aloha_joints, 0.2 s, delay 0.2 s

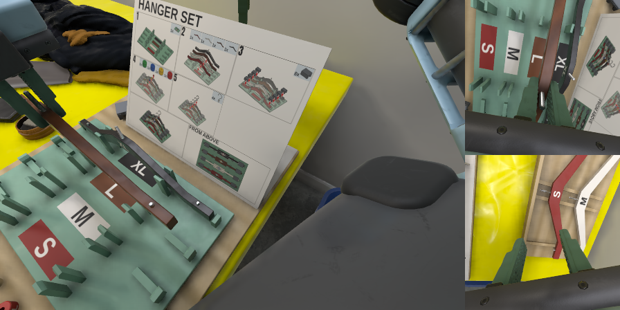R joints 147 36 -99 55 -91 96 -32, 686 -390 231, 18 -17 -97, 73 -64 25, 46. L joints 144 17 -83 87 101 -101 -88, 533 45 230, 11 1 -99, 35 -94 3, 13. Torso joints 269. Base. Head -34 52. Camera 217 -42 412, 51 -34 -79, -56 -83 0
[2.506, 0.294, -1.446, 1.516, 1.761, -1.771, -1.534, 0.12, 2.570, 0.623, -1.734, 0.952, -1.581, 1.673, -0.559, 0.42, 0.269, 0.000, 0.000, 0.000, -0.591, 0.909]

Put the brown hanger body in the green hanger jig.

[2.418, 0.321, -1.526, 1.617, 1.689, -1.693, -1.484, 0.00, 2.423, 0.662, -1.758, 0.872, -1.611, 1.507, -0.650, 0.42, 0.270, 0.000, 0.000, 0.000, -0.591, 0.909]
